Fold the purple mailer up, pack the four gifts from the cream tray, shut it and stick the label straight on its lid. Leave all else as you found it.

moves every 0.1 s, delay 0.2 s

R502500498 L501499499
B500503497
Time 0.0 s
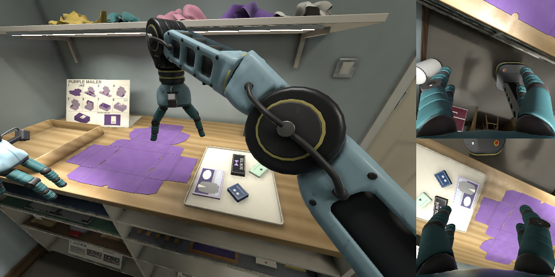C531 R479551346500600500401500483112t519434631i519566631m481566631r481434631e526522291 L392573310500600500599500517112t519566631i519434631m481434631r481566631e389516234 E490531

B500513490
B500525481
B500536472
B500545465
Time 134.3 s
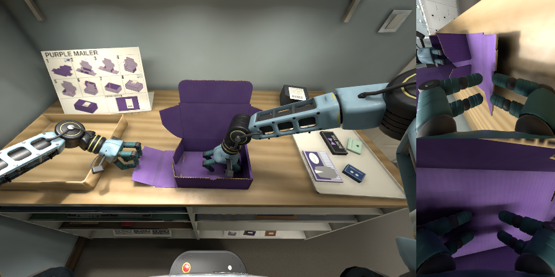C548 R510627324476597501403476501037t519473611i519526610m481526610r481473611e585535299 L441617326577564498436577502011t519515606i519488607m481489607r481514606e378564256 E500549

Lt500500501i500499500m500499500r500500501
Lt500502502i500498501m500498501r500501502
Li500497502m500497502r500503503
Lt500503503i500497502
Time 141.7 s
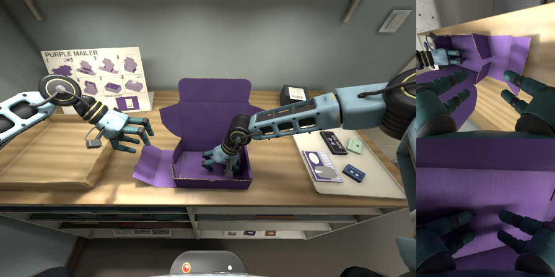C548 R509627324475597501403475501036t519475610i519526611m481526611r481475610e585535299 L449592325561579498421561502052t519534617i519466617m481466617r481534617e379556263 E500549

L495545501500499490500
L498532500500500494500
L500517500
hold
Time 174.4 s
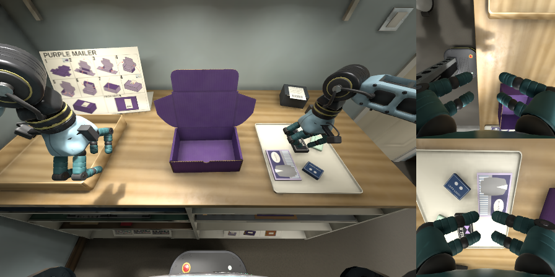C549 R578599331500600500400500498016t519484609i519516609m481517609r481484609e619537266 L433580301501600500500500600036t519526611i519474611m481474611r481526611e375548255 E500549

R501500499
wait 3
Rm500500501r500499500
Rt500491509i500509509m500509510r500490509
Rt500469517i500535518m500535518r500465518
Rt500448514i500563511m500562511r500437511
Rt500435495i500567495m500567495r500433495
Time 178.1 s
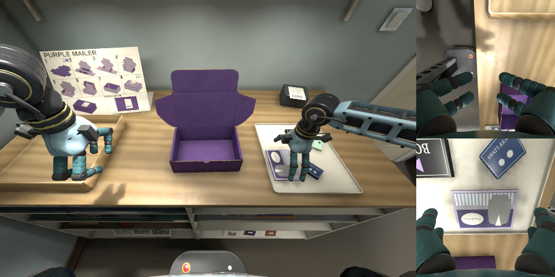C549 R572617328501600499500499400112t519417620i519584620m481583621r481417620e618543270 L433580301501600500500500600036t519526611i519474611m481474611r481526611e375548255 E500549

R500515499
hold
hold
Rt500507505i500494504m500493505r500507505
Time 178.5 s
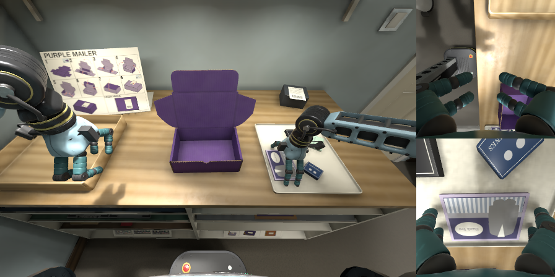C549 R572626328501600500500500400112t519417620i519584620m481583621r481417620e617545272 L433580301501600500500500600036t519526611i519474611m481474611r481526611e375548255 E500549

Rt500513508i500488507m500487508r500513508
Ri500489507m500488508
Rt500506504i500494504m500495504r500506504
Rt500499500i500500501m500499500r500505503
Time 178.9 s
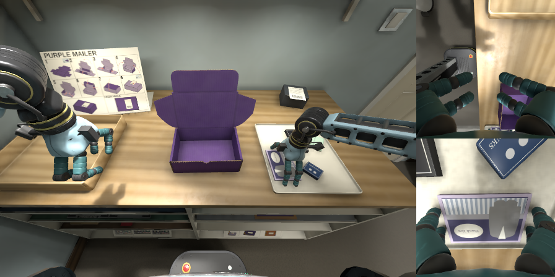C549 R572626328501600500500500400112t519424625i519577625m481576625r481423625e617545272 L433580301501600500500500600036t519526611i519474611m481474611r481526611e375548255 E500549

Rt500506502i500491504m500489504r500509504
Rt500514505i500480507m500478508r500520507
Rt500520506i500470508m500469509r500529508
R501502499i500471508
Rt500518506
hold
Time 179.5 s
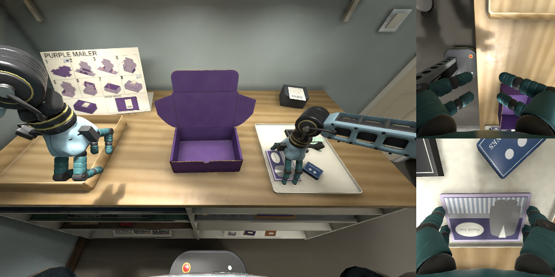C549 R572625328500600500500500400112t519428627i519574626m481574626r481427627e618545272 L433580301501600500500500600036t519526611i519474611m481474611r481526611e376548255 E500549

hold
R501502499500499500500
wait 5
R501489499
R501474499
R500456499
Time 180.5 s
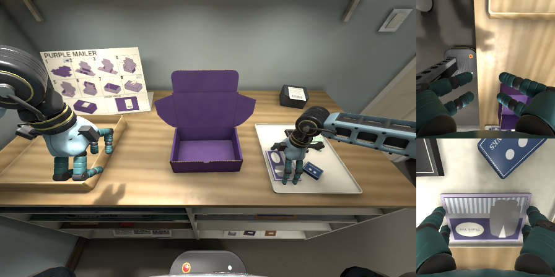C549 R572625328500600500500500400112t519428627i519574626m481574626r481427627e618545272 L433580301501600500500500600036t519526611i519474611m481474611r481526611e376548255 E500549

R498444498500501500500
R490438499500506500500
R479439501499513500500
R459454503499525500500
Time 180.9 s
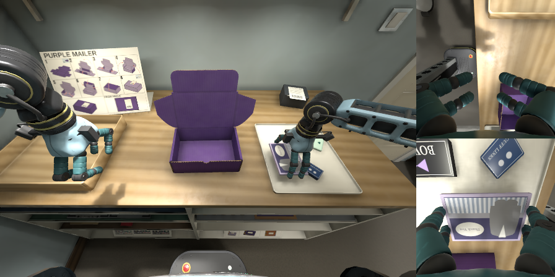C549 R571608328500600501498501400112t519428627i519574626m481574626r481428627e619541268 L433580301501600500500500600036t519526611i519474611m481474611r481526611e375548255 E500549

R441471504499536500500e470475533
R431487504500543500500e462476539
R428495503500545500500e457479539
R426498501500546501500e452482538
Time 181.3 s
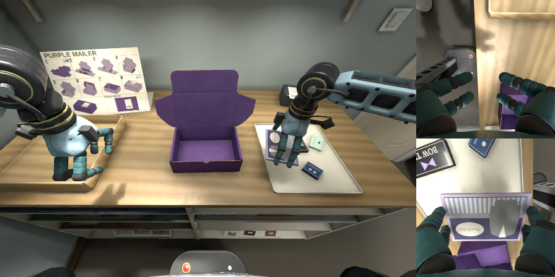C549 R558596329501600500469500405112t519428627i519574626m481574626r481428627e614535274 L433580301500600500500500600036t519526611i519474611m481474611r481526611e375548255 E500549

R424499499500547501500
R422500499501548501500
R422501500501547501500
R425504506501544501500
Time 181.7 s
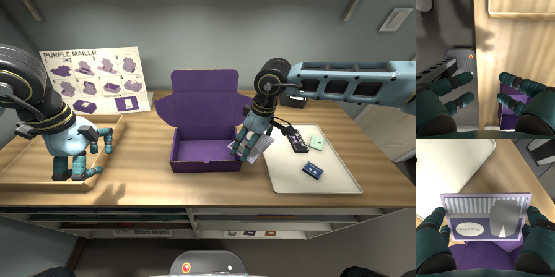C549 R533595330501600500424501435112t519428627i519574626m481574626r481428627e598528287 L433580300500600500500500600036t519526611i519474611m481474611r481526611e376548255 E500549

R430507514501539502500
R440510521501532502500
R452511523501525502500
R470508517501516501500
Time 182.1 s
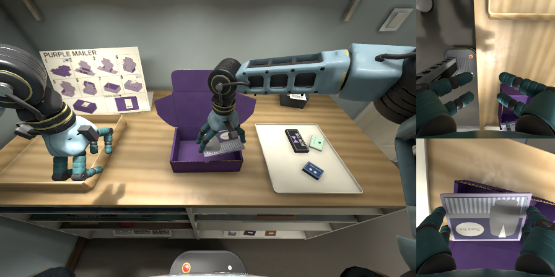C549 R509597333502600499402501479112t519428627i519574626m481574626r481428627e577526297 L433580300500600500500500600036t519526611i519474611m481474611r481526611e376548255 E500549

hold
R496501502t500518506m500470508r500525507
hold
R501500499501500501500
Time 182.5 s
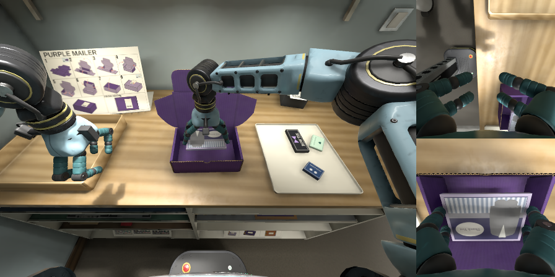C549 R499599338501600499400501497112t519428627i519574626m481574626r481428627e563529300 L433580300501600500500500600036t519526611i519474611m481474611r481526611e376548255 E500549

hold
hold
R501516500
R501533501
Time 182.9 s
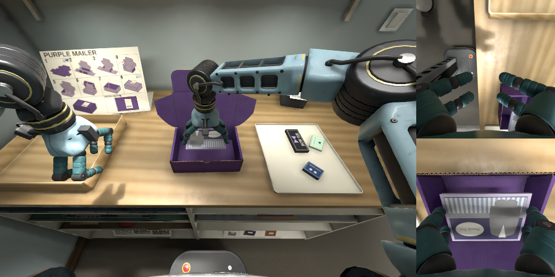C549 R498600338500600500400500497112t519428627i519574626m481574626r481427627e563529300 L433580300501600500500500600036t519526611i519474611m481474611r481526611e376548255 E500549

R501548501
R501553501500500501500
R500546500
R501534499
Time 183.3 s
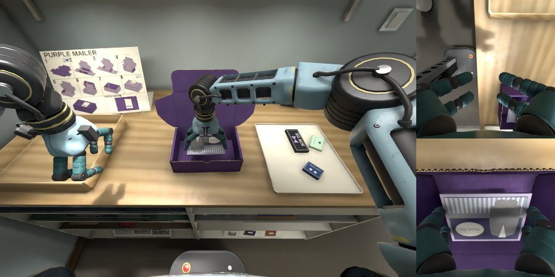C549 R498613339500600500400500497112t519428627i519574626m481574626r481427627e561535302 L433580300501600500500500600036t519526611i519474611m481474611r481526611e376548255 E500549

R501523499
R501518499t500514505i500480507m500478507r500519506
R501511499t500505502i500493503m500493503r500506503
Rt500499499i500501499m500501499r500499499
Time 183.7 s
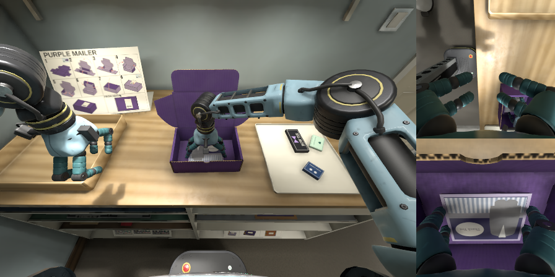C549 R498623339500600500400500497112t519428627i519574626m481574626r481427627e560540303 L433580300501600500500500600036t519526611i519474611m481474611r481526611e376548255 E500549

Rt500497498i500503498m500503498r500497498
Rt500495497i500505497m500505497r500495497
Rt500493496i500506496m500506496r500493495
Rt500495497
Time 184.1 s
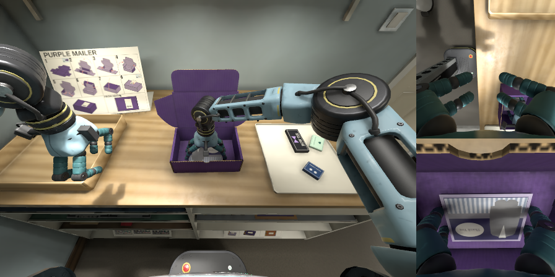C549 R498625339500600500400500497112t519425625i519576625m481576625r481425625e560541303 L433580300501600500500500600036t519526611i519474611m481474611r481526611e376548255 E500549

hold
Ri500501499m500501499r500499499
Rt500499500
R501496499
R501480499
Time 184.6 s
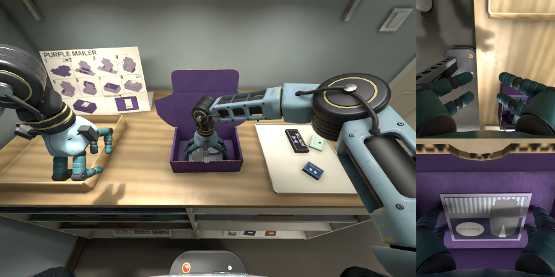C549 R498625339500600500400500497112t519419621i519582621m481582621r481419621e560541303 L433580300501600500500500600036t519526611i519474611m481474611r481526611e376548255 E500549

R501460498t500505504i500494505m500493505r500506505e504477495
R504438495t500511507i500487508m500487508r500512508
R511428491t500512507i500487508m500488508
R530437481t500515506i500487506m500489506r500512506
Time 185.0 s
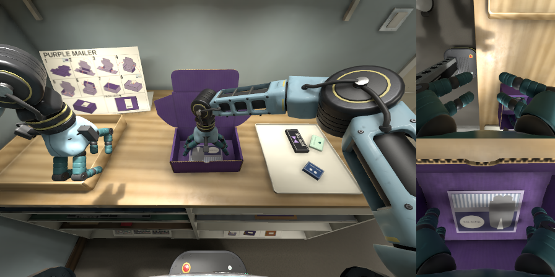C549 R498617339499600500400499497112t519421624i519579623m481579623r481422624e561538303 L433580300501600500500500600036t519526611i519474611m481474611r481526611e376548255 E500549

R552454474t500513504i500489504m500489504r500511504
R572474476t500509502i500490502m500489502r500510502 L502499499500500501500
R584487483t500513500i500486501m500487501r500514501
R588496492t500511500i500488500m500488500r500512500
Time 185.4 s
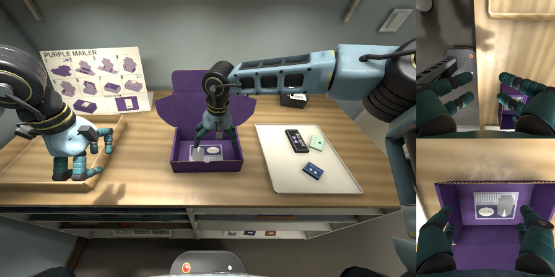C549 R509597334499600501400499497110t519438631i519564631m481564631r481436631e573526298 L433580300501600500500500600036t519526611i519474611m481474611r481526611e376548255 E500549

R589499499t500511500i500489500m500489500r500511500
R588500508499501499500t500510500i500489500m500489500r500511500
R587501517t500504500i500495500m500496500r500504500
R584502527t500504500i500496500m500496500r500504500e528513479
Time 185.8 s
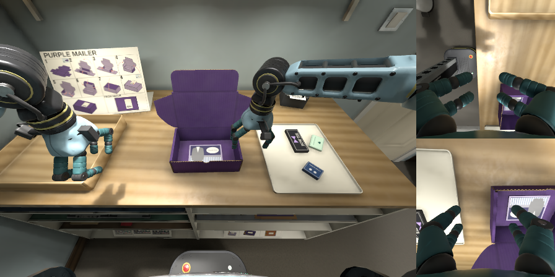C549 R538595332498600501400499497082t519452631i519550631m481550631r481450631e596525287 L433580300500600500500500600036t519526611i519474611m481474611r481526611e376548255 E500549

R581502536i500496500m500496500r500504500
R579504541t500504500i500493500m500493500r500507500
R578506543t500501500i500498500m500497500r500503500
R578510543t500506500i500492500m500492500r500508500
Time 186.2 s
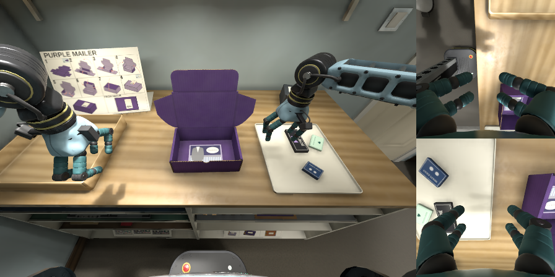C549 R569596344498600500400498498069t519458631i519543631m481543631r481457631e609531278 L433580301500600500500500600036t519526611i519474611m481474611r481526611e375548256 E500549

R573516540t500499500i500501500m500501500r500499500
R554528529501501498500
R531538516m500503500
R514532506
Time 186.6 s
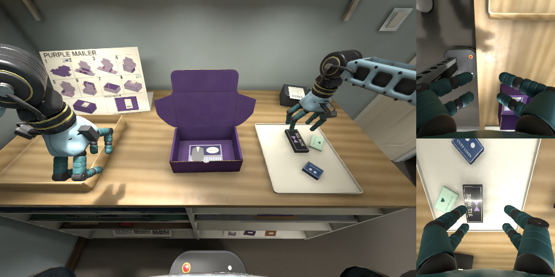C549 R590599356498600499400498498064t519460631i519540631m481540631r481460631e608535281 L433580300500600500500500600036t519526611i519474611m481474611r481526611e375548255 E500549

hold
hold
hold
hold
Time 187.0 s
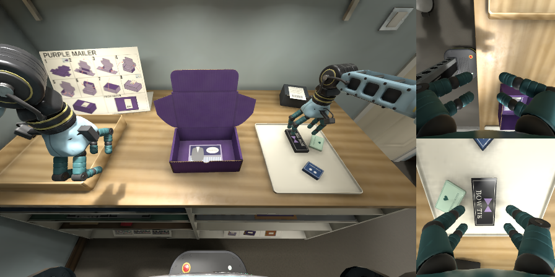C549 R596609359500600500400499499068t519458631i519542631m481542631r481458631e607540284 L433580300500600500500500600036t519526611i519474611m481474611r481526611e375548255 E500549

hold
hold
R500512499
R500524498
R500529497
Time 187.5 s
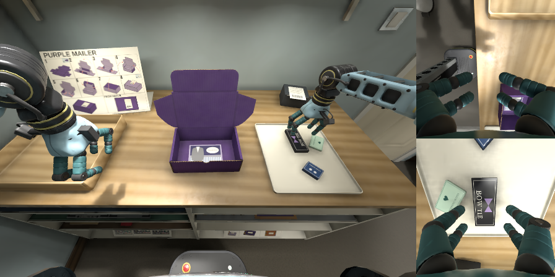C549 R596610359500600500400500499068t519458631i519542631m481542631r481458631e607541284 L433580300500600500500500600036t519526611i519474611m481474611r481526611e376548255 E500549

R500527498e496506505
R499524498e496506505
R499520499t500505500i500495500m500495500r500505500
R500513498t500511500i500489500m500489500r500511500
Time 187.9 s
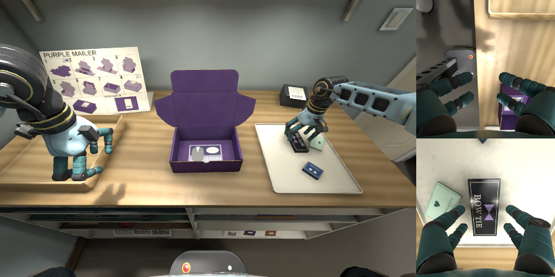C549 R596619359500600500400500499068t519458631i519542631m481542631r481458631e606543285 L433580300500600500500500600036t519526611i519474611m481474611r481526611e375548255 E500549

R502507498t500512500i500488500m500489500r500511500
Rt500501500i500497500m500498500r500502500
R501500499t500507499i500488498m500488498r500511498
Rt500514497i500477495m500478495r500521495
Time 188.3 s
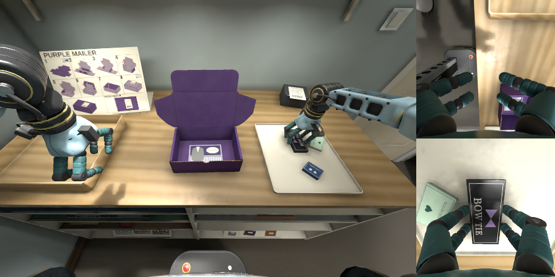C549 R596623358500600500400500499052t519467632i519535632m481534632r481466632e606545286 L433580300500600500500500600036t519526611i519474611m481474611r481526611e376548255 E500549

Rt500518495i500472492m500473492r500527492
hold
Rt500516496
hold
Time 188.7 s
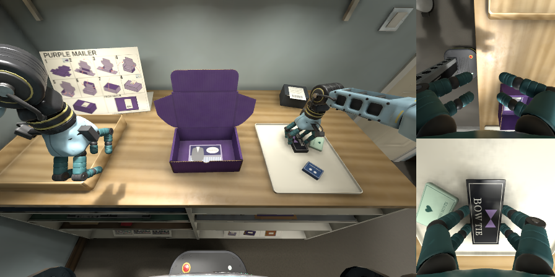C549 R596623358500600500400500499048t519468631i519533631m481532631r481468631e606545286 L433580300500600500500500600036t519526611i519474611m481474611r481526611e375548255 E500549

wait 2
R500486499
R500472499
R500455499
R497446497500499500500
R487443491500493500500
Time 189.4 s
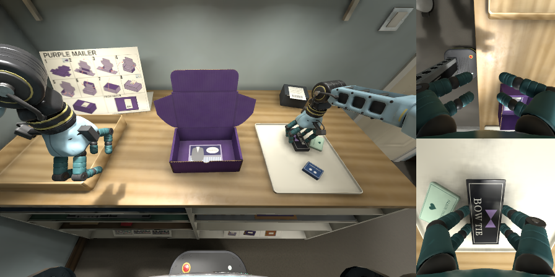C549 R596620358500600500400500499048t519468630i519533631m481532631r481468631e606543285 L433580300500600500500500600036t519526611i519474611m481474611r481526611e375548255 E500549

R473447483499486500500
R457462473499477500500
R443477465499471500500
R436489460499467500500e503489492
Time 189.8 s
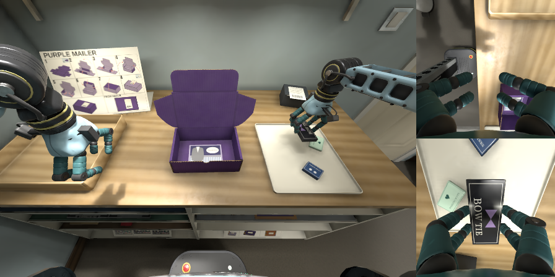C549 R591600355500600501401500489048t519468630i519532631m481532631r481468631e609535280 L433580300500600500500500600036t519526611i519474611m481474611r481526611e375548255 E500549

R433494458499465500500e500491496
R432497458499464500500e496492501
R432498459499464501500e490491507
R430499464499464501500
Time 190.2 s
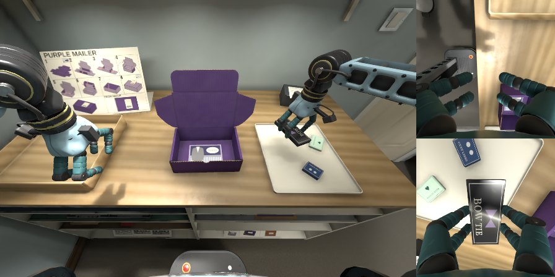C549 R573596345500600501409501458048t519468630i519532631m481532631r481468631e610533278 L433580300500600500500500600036t519526611i519474611m481474611r481526611e376548256 E500549

R427499470499464501500
R424500479499464501500
R422500487499464501500
R421500494500464501500
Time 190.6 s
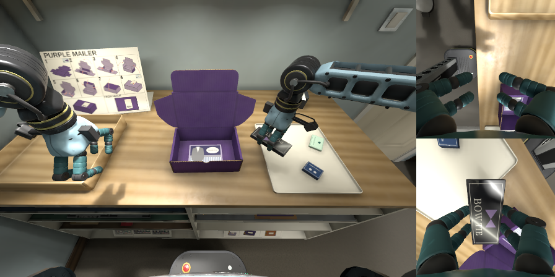C549 R546595332501600501438501421048t519468630i519532631m481532631r481468631e602528284 L433580301500600500500500600036t519526611i519474611m481474611r481526611e376548256 E500549

R420501498500464501500e441499533
R422504506500467501500e436503530
R426508515500471502500e433509527
R436511521500477502500
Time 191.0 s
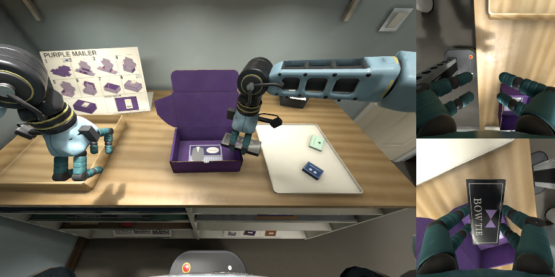C549 R523595330501600500470500404048t519468630i519532631m481532631r481468631e589528293 L433580300500600500500500600036t519526611i519474611m481474611r481526611e376548256 E500549

R449511522500483502500
R468508515501490501500
hold
R495501502
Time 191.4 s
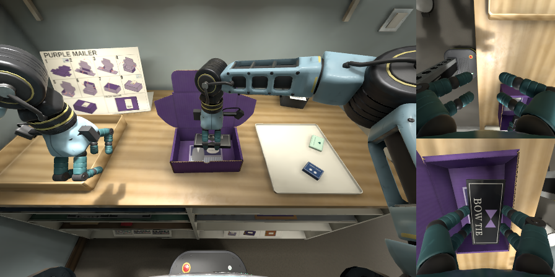C549 R501598336501600499499499400048t519468630i519532631m481532631r481468631e568531300 L433580300500600500500500600036t519526611i519474611m481474611r481526611e376548255 E500549

hold
R500500499501500501500
hold
hold
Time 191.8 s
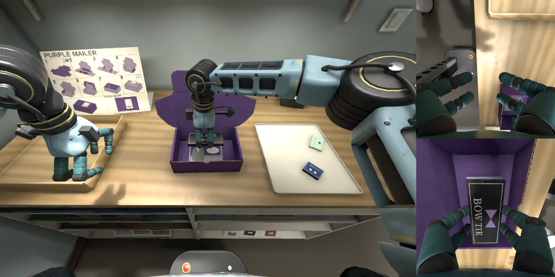C549 R497599339500600500503500400048t519468630i519532631m481532631r481468631e563533301 L433580300500600500500500600036t519526611i519474611m481474611r481526611e376548255 E500549

hold
R501514500
R501529500
R501542500
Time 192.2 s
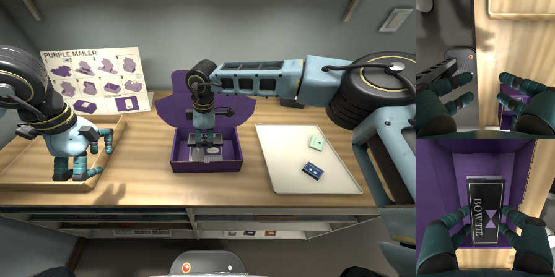C549 R497600339500600500503500400048t519468630i519532631m481532631r481468631e563533302 L433580300500600500500500600036t519526611i519474611m481474611r481526611e376548255 E500549

R501544500
R502537500
R502527499
R502519499
